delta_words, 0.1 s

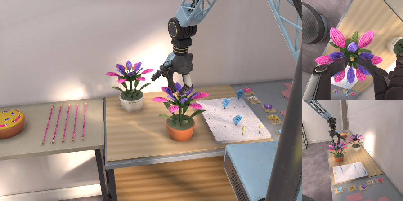R 92 614 1111, -4 100 8, -62 -9 78, 22, tips 0 -24 176, 30 123 158, 0 21 178, -30 121 160. Camera 864, -2 51 86, 100 3 0

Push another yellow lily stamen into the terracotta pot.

R left 1 up 10 near 1 close 1t500501500i500502499m500499500r500504496
